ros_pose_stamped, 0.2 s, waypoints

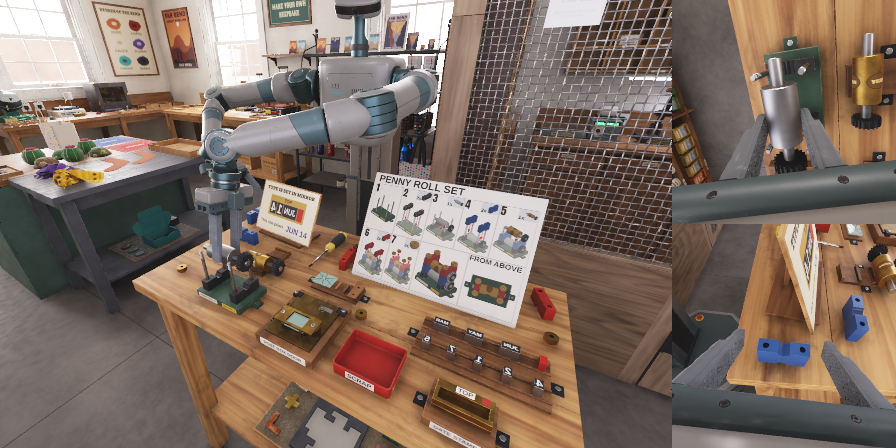R 406 -277 80, 3 75 -66, 100 -5 0, 104. L 768 0 132, 21 0 -98, -98 0 -21, 43. Base. Camera 1173 557 538, -76 -46 -46, -51 86 -1
right_pose: {position: {x: 0.4064, y: -0.2772, z: 0.0804}, orientation: {x: -0.659, y: -0.628, z: -0.298, w: 0.287}}
right_gripper: {position: 0.1036}
left_pose: {position: {x: 0.7684, y: 0.0005, z: 0.1317}, orientation: {x: -0.703, y: 0.703, z: -0.072, w: 0.074}}
left_gripper: {position: 0.0434}
base: {forward: 0.0000, left: 0.0000, turn_left: 0.000}

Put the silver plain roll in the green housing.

right_pose: {position: {x: 0.4056, y: -0.2770, z: 0.0808}, orientation: {x: -0.659, y: -0.629, z: -0.298, w: 0.286}}
left_pose: {position: {x: 0.7682, y: 0.0006, z: 0.0950}, orientation: {x: -0.703, y: 0.703, z: -0.074, w: 0.077}}
left_gripper: {position: 0.0332}
